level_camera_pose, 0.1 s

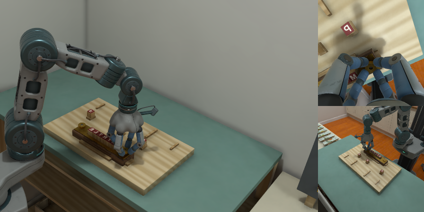R -32 873 1102, 0 100 0, -38 0 -93, 23, tips 0 -21 157, 21 0 157, 0 21 158, -21 0 157. Camera 956, 5 53 85, 100 -10 0
R492718526500600500462500407023t500500500i500500500m500500500r500500500

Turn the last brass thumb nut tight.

R492718525500600500424500435008t500504498i493500497m500492496r507500497
